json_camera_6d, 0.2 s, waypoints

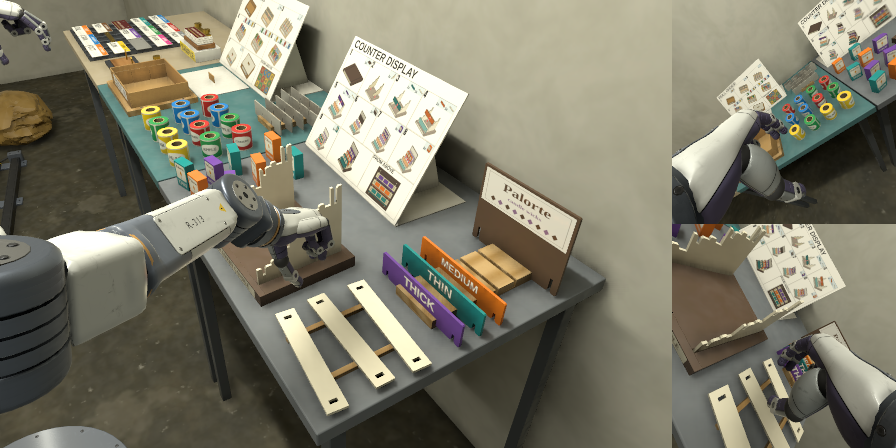R -45 64 826, 27 76 59, 48 -64 60, 45, tips 15 17 124, 24 76 125, 6 77 125, -10 40 66, -22 39 59. L -699 -388 1188, 15 74 65, -84 45 -31, 76, tips 15 -1 125, 24 -92 125, 6 -92 125, -10 -40 66, -21 -39 59. Base. Camera 664, 0 -81 -59
{"right": {"position": [-0.045, 0.064, 0.826], "rotation": [-0.836, -0.117, 0.536, 0.476, -0.639, 0.604], "gripper": 0.045, "thumb": [0.015, 0.017, 0.124], "index": [0.024, 0.076, 0.125], "middle": [0.006, 0.077, 0.125], "ring": [-0.010, 0.040, 0.066], "little": [-0.022, 0.039, 0.059]}, "left": {"position": [-0.699, -0.388, 1.188], "rotation": [0.518, 0.503, -0.691, -0.841, 0.445, -0.307], "gripper": 0.076, "thumb": [0.015, -0.001, 0.125], "index": [0.024, -0.092, 0.125], "middle": [0.006, -0.092, 0.125], "ring": [-0.010, -0.040, 0.066], "little": [-0.021, -0.039, 0.059]}, "base": [0.000, 0.000, 0.000]}

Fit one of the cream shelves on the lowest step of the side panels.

{"right": {"position": [-0.045, 0.099, 0.814], "rotation": [-0.754, -0.235, 0.613, 0.621, -0.558, 0.551], "gripper": 0.045, "thumb": [0.015, 0.017, 0.124], "index": [0.024, 0.076, 0.125], "middle": [0.006, 0.076, 0.125], "ring": [-0.010, 0.040, 0.066], "little": [-0.022, 0.039, 0.059]}, "left": {"position": [-0.699, -0.388, 1.188], "rotation": [0.518, 0.504, -0.691, -0.841, 0.445, -0.307], "gripper": 0.076, "thumb": [0.015, -0.001, 0.124], "index": [0.024, -0.093, 0.125], "middle": [0.006, -0.093, 0.125], "ring": [-0.010, -0.040, 0.066], "little": [-0.021, -0.039, 0.059]}, "base": [0.000, 0.000, 0.000]}
